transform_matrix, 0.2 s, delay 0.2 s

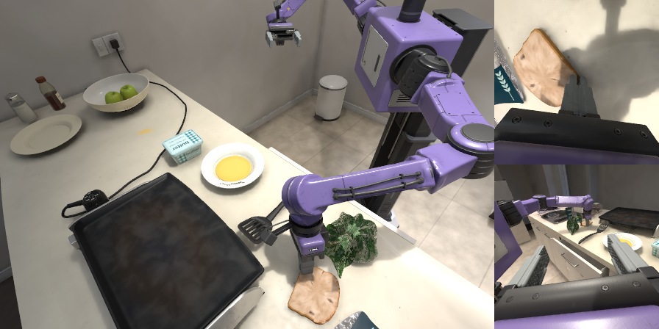R 436 -58 268, -14 99 -7, 99 14 6, 94. L 409 676 18, -7 29 -96, 21 -93 -29, 3. Camera 492 931 622, 9 -70 -71, -100 -6 -7
right matrix: -0.073 0.988 -0.138 0.436 0.060 0.143 0.988 -0.058 0.996 0.064 -0.070 0.268; gripper: 0.094
left matrix: 0.975 0.211 -0.066 0.409 0.221 -0.932 0.287 0.676 -0.001 -0.295 -0.956 0.018; gripper: 0.003

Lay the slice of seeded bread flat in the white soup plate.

right matrix: -0.072 0.988 -0.138 0.437 0.060 0.143 0.988 -0.058 0.996 0.063 -0.070 0.268
left matrix: 0.975 0.206 -0.080 0.408 0.221 -0.907 0.359 0.682 0.001 -0.368 -0.930 0.018; gripper: 0.006
